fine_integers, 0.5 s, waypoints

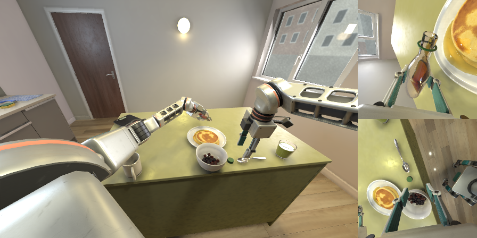R 600 63 171, 14 9 -99, -80 -58 -17, 56. L 885 390 104, 78 -16 -60, -55 26 -79, 51. Camera 113 55 545, 69 52 -50, 60 -80 0
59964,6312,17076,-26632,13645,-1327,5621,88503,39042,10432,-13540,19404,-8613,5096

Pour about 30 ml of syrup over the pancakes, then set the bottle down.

59937,6293,17095,-26617,13640,-1330,5620,86897,38941,11910,-19166,16681,-10120,4164
